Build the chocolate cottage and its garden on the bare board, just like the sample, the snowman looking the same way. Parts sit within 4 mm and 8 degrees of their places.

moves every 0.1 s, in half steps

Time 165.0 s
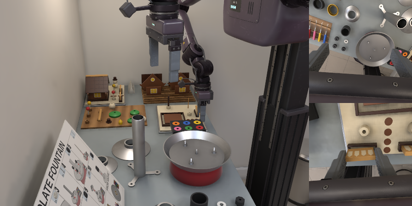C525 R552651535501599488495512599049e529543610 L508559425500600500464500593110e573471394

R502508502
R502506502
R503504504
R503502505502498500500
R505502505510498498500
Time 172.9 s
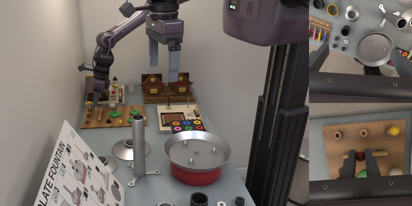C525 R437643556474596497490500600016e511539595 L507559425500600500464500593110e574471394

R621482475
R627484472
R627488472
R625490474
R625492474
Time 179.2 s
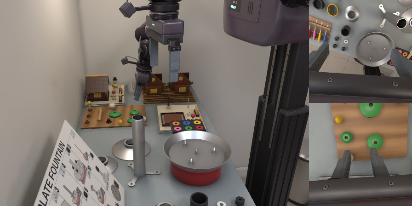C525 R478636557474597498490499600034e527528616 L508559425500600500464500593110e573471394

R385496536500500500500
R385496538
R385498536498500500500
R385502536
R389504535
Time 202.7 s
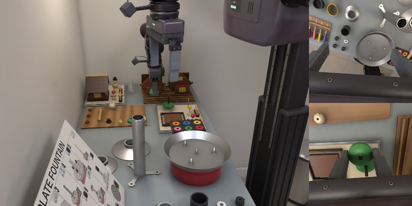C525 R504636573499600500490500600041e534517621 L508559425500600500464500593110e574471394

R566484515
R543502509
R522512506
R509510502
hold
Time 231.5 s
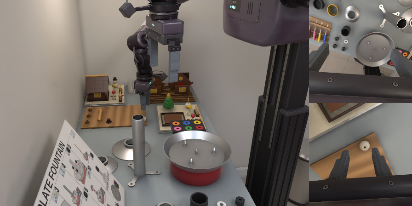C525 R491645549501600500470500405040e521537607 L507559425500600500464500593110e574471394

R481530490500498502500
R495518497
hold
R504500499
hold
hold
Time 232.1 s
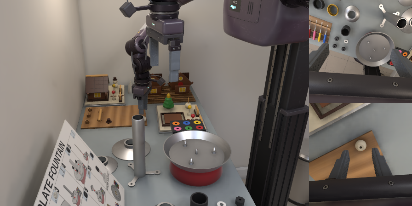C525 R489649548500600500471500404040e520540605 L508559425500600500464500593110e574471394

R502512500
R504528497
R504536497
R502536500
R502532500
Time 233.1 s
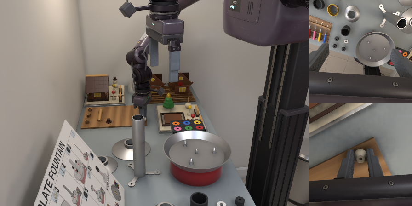C525 R489660548500600500471500404022e519546601 L508559425500600500464500593110e574471394

hold
R502496500
R502484502500500500496
R504470501500506502500
R516460507500528500500
R529456512500552500500
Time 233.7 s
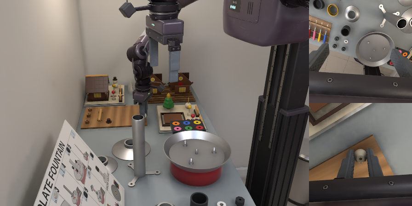C525 R491654548500600500462500408021e520543604 L507559425500600500464500593110e574471394

R539458519500574500500
R545464521500590500500
R546468523500596500500
R548470523500598500500
R548474523500598498500
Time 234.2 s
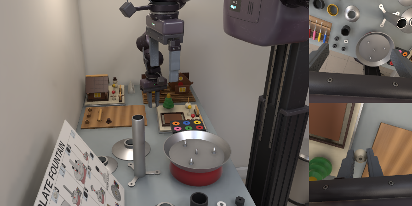C525 R502645554499600500406499466021e528535613 L508559425500600500464500593110e574471394

R550476524500596498500
R550476526500596500500
R550478526500598500500
R552480524500598500500
R554482524500598500500
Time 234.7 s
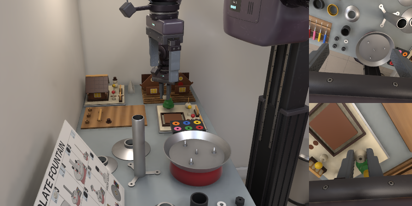C525 R515639562500600500416500555021e534524620 L508559425500600500464500593110e573471394

R554484525500598500500
R552486526500596500500
R552486526500596500500
R555488527500596498500
R554494525498594500500
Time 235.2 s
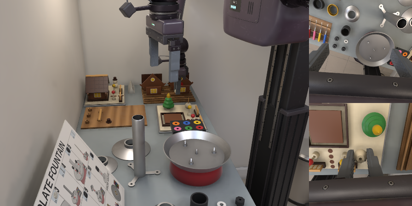C525 R528635568500600500484500599021e537511623 L508559425500600500464500593110e573471394

R552500526500584500500
R554508525500552500500
R552518526
R536522517
R518520507
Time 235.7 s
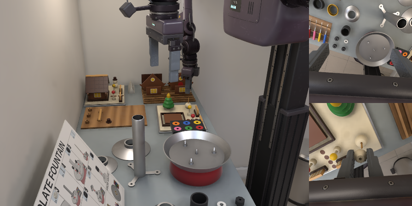C525 R542638576500600500533500594021e538507623 L508559425500600500464500593110e573471394

R506512501500500500500
hold
R502500500
hold
R504500499
R504504499500498500500
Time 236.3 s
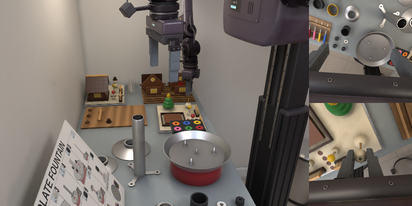C525 R542640576500600500533500594021e538509623 L508559425500600500464500593110e573471394

R502512500
R502514500498498500500
R502510500498496502500
R502508500
R502508498
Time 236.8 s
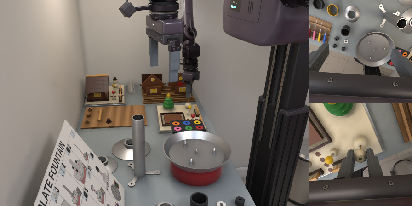C525 R542643576499600499531501595021e538511623 L507559425500600500464500593110e573471394

R502510498
R502510500
R502506500
R504502499
hold
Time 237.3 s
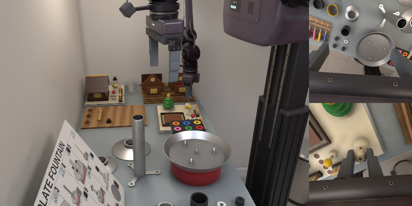C525 R542646576499600499531501595021e538514623 L507559425500600500464500593110e573471394

hold
R502512500
R502526500
R502528500
R502520498
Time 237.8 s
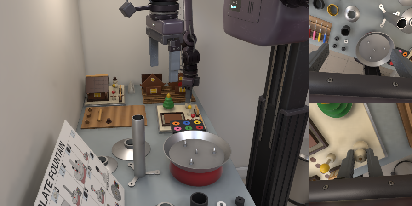C525 R542651576499600499531501595021e538518623 L507559425500600500464500593110e573471394

R502510500
hold
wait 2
R502500500500500500514
hold
hold
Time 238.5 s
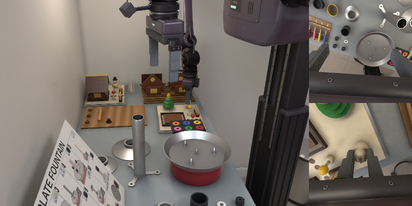C525 R542652576499600499531501595021e538519623 L508559425500600500464500593110e573471394

hold
hold
hold
R502492500
R502480500
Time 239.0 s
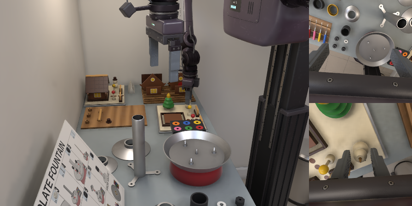C525 R542651576499600499531501595035e538519623 L507559425500600500464500593110e573471394

R500462498
R497446495
R475442489500498500497
R445450481500492500500
R417462472502488500500
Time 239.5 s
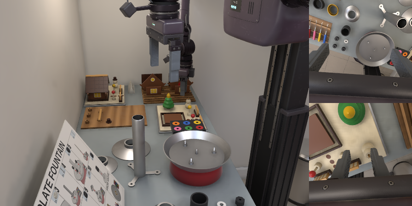C525 R533637573499600499527501596033e538508623 L508559425500600500464500593110e573471394

R397476464502484500500
R388490462500482500500
R386498462500482500500
R388502462502484500500e464578473
R388504462502484500500
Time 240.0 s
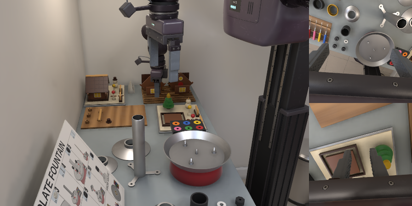C525 R502636562500600499511501599032e533523619 L507559425500600500464500593110e573471394

R388508460502482500500
R390514462500482500500
R388516462500482500500
R390520464500482502500
R394522463500486502500
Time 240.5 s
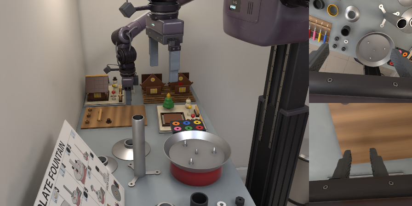C525 R474640553500600499495501600032e519541604 L507559425500600500464500593110e574471394

R399526466502490502500
R414528471502494502500
R434528477
R456524487
R476520495500500502500
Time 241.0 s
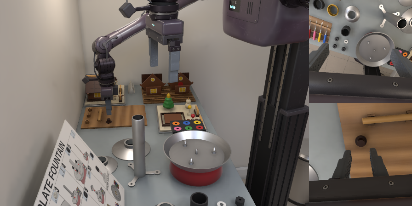C525 R451648545501600500490500600032e508549583 L507559425500600500464500593110e574471394

R492512500
R500504500
hold
hold
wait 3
R504498501
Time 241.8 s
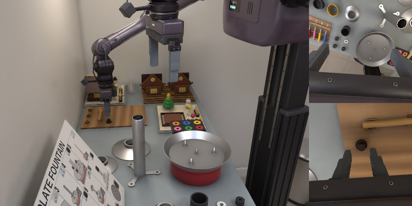C525 R451650545500600500490500600032e508549581 L507559425500600500464500593110e574471394

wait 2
R502498500
hold
R502504500
R502514502
R504524501
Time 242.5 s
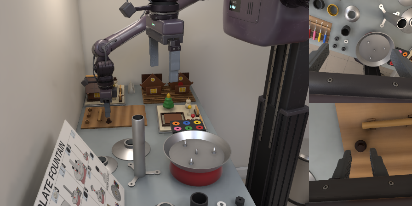C525 R451651545500600500490500600032e508550581 L508559425500600500464500593110e574471394

R504532499
R502532500
R502524500
R502512500500500500480
hold
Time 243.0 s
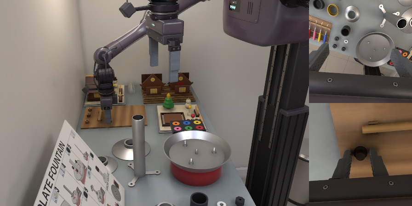C525 R450659545500600500490500600032e508553576 L507559425500600500464500593110e574471394

R504498499
hold
hold
hold
R504492499e495492497
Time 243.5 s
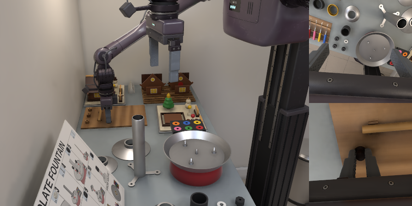C525 R451659545500600500490500600015e508553576 L508559425500600500464500593110e574471394

R504480501500500502496
R518466507
R546460515
R572454524
R598452531498500498500
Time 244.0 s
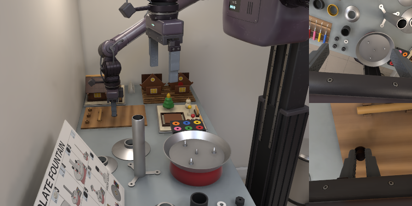C525 R457652547499600501490499600015e512548590 L507559425500600500464500593110e574471393

R611452534498500498500
R618454537
R620458536e548438574
R620462536e546430564
R622466536e546426556
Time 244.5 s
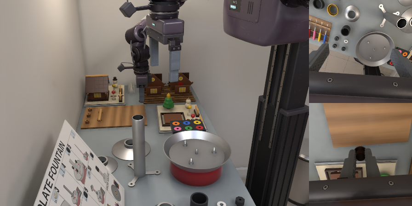C525 R491639559500600500490500600015e527533614 L508559425500600500464500593110e574471394

R624470536
R624474538
R625478539
R622486538
R618496535
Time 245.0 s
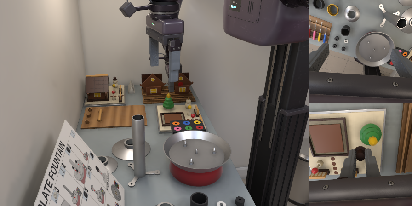C525 R521633569500600500490500600015e538509623 L508559425500600500464500593110e573471394

R600508530
R577522525
R550530516
R526528507
R511520502
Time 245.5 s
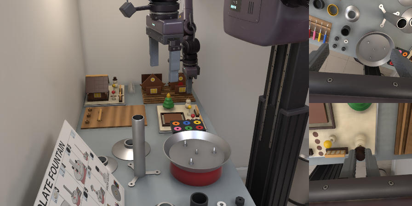C525 R542638576500600500490500600015e538507623 L508559425500600500464500593110e573471394

R504508499
hold
hold
R502508500
R502518500
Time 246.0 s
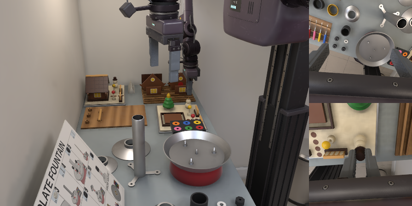C525 R542640576500600500490500600015e538509623 L508559425500600500464500593110e573471394

R502518500502500500500
R502514500
R502512498500500500500
R504512497
R504510499
